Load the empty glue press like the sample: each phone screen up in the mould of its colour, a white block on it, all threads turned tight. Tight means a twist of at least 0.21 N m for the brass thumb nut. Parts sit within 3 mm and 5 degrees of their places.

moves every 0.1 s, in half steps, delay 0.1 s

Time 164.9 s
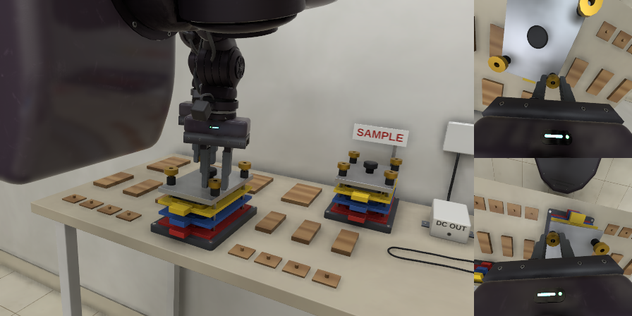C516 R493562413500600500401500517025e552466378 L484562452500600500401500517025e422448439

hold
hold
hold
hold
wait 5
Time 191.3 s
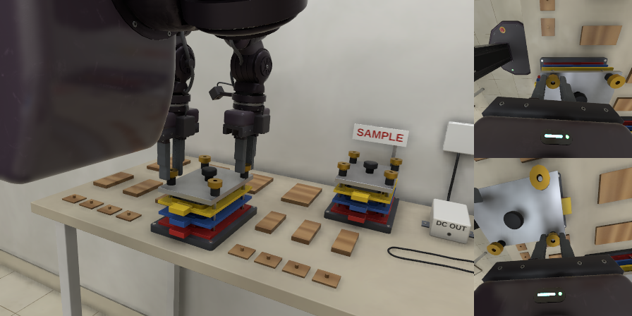C516 R507562441500600500561500579025e542458384 L471562424500600500562500579026e409459447

R501498496500614500500 L498498499500614500500
R501498496500614500500e509526502 L498498499500616500500e510474487
R501498496500616500500 L498498499501616498500
R501498496500616500500e503516502 L498498499501616498500
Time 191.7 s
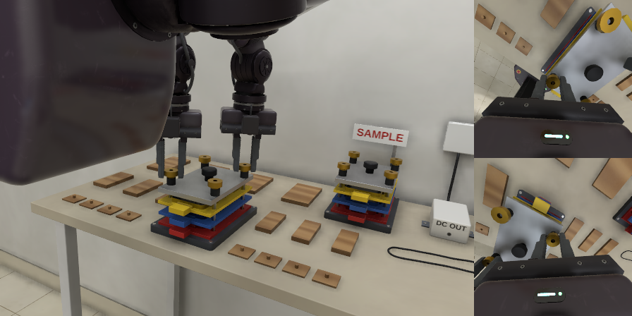C516 R507562441500600500600500502025e546465383 L471562424500600500600500502026e411453445

R501498496500616500500e500508503 L498498499502616501500
R499498494500616500500e499500502 L498498499502616501500
R499498494500616500500e495498504 L498498499500614500500
R499498494500616500500e495498504 L498498499500616500500
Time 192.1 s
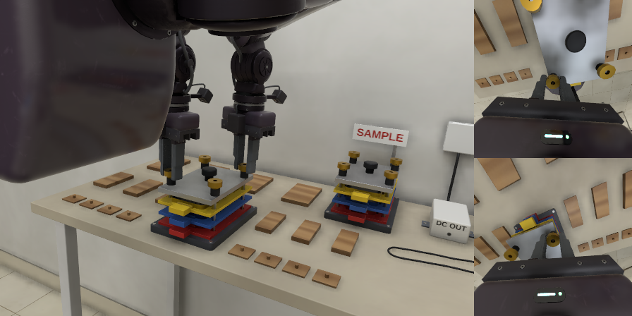C516 R507562441500600500564500423025e547467383 L471562424500600500564500423026e414447441

R498498496500614500500e498506503 L498498499501616498500
R498498496500614500500e498506503 L498498499501616498500
R500498497500616500500e496500502 L498498499502614501500e509492492
R500498497500616500500e496500502 L498498499502614501500e506500499
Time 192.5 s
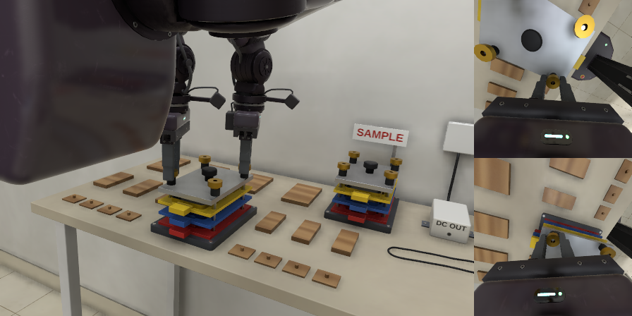C516 R507562441500600500480500402025e547467383 L471562424500600500480500402026e416441437

R500498497500616500500e498502503 L501498498500616500500e500504503
R500498497500616500500e498502503 L501498498500616500500
R500498497500616500500e496498502 L500498497500616500500e502502501
R500498497500616500500e498504503 L500498497500616500500
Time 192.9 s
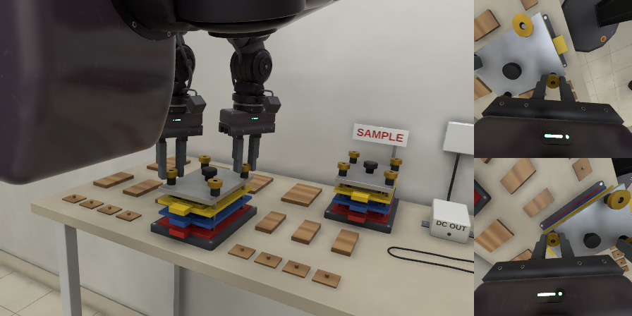C516 R507562441500600500411500454025e547467383 L471562424500600500411500454025e417441436

R500498497500616500500 L500498497500616500500
R500498497500608500513e507524500 L500498497500608500513
R500498497500566500500 L500498497500566500500
R500498497500522500500 L500498497500524500500
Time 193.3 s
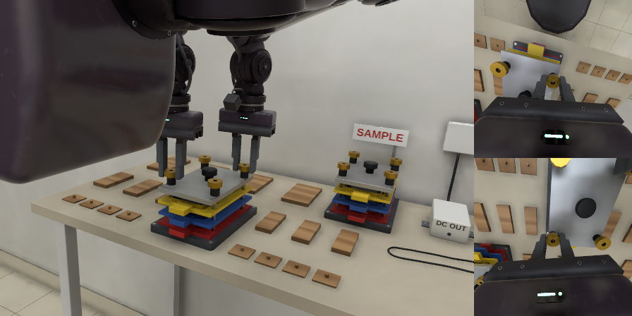C516 R507562441500600500407500538025e548470383 L471562424500600500407500538025e418438434

hold
hold
R500500497500500500500
L498500499
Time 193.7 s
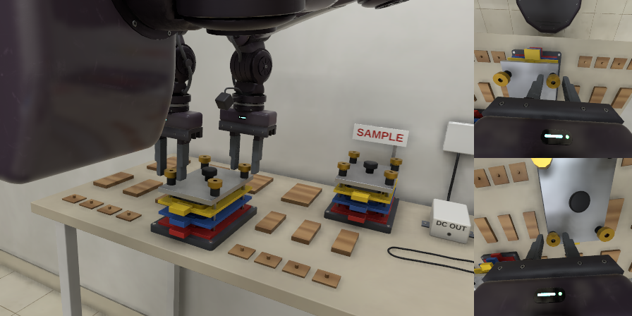C516 R507562440500600500412500547038e548470383 L471562424500600500412500547038e419437433

hold
hold
hold
hold
R498498499500454500500 L498498499500454500500
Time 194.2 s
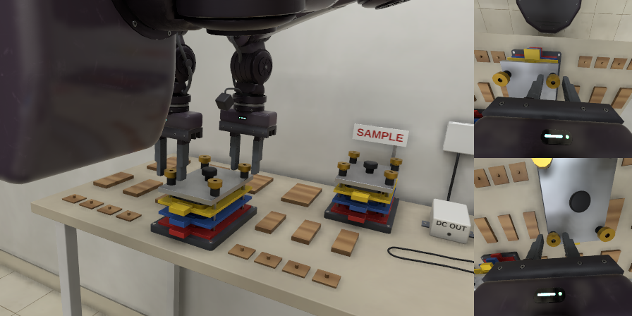C516 R507562440500600500412500547038e548470383 L471562424500600500412500547038e419437433

R498498499500408500500e490478503 L498498499500406500500
R498498499500394500500 L498498499500392500500
R497498498500392500500 L498498499500392500500
R500498497500392500500e486474502 L500500497500392500500
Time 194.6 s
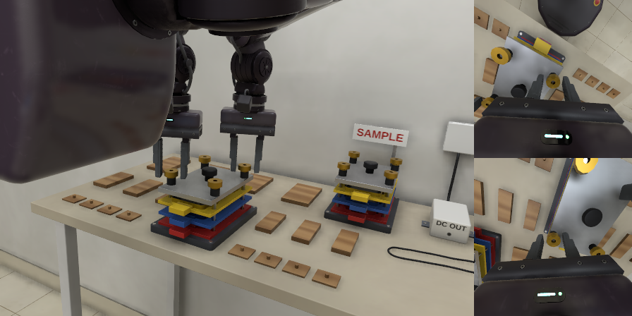C516 R507562440500600500400500493038e547467384 L471562424500600500400500493038e416441437

R500498497500392500500 L500500497500392500500
R498496499500392500500 L500498497500392500500e495524514
R498498499500392500500 L498498499502394501500
R500498497500392500500e482472501 L498498499500394500500
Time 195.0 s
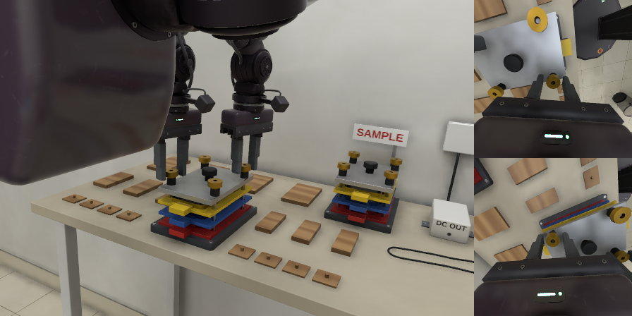C516 R507562440500600500438500421038e544461384 L471562424500600500439500421038e413447441

R500498497500392500500 L500498497500392500500
R498498499502392501500e479472502 L498498499500392500500
R500498497502394501500e486482502 L498500499500392500500
R500498497501394498500e493496502 L500500497500392500500
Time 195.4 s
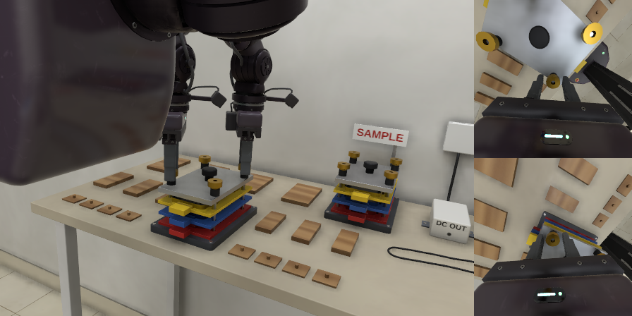C516 R507562440500600500518500402038e540454384 L471562424500600500517500401038e411452444

R500500497500392500500e496504505 L500498497500392500500
R501498498500392500500e498504503 L500498497502392501500
R501498498500392500500e499502502 L500500497502392501500
R500498497500392500500e500504503 L500500497500394500500
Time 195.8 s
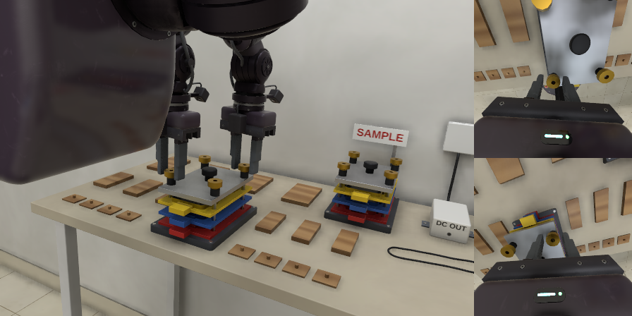C516 R507562441500600500585500447038e539453384 L471562424500600500585500447038e409458447

R498498499500394500500e500504503 L500498497500394500500
R500498497500392500500e495500504 L498498499500392500500
R500498497500400500462e499502502 L498498499500400500462
R498498499500440500500 L500498497500440500500
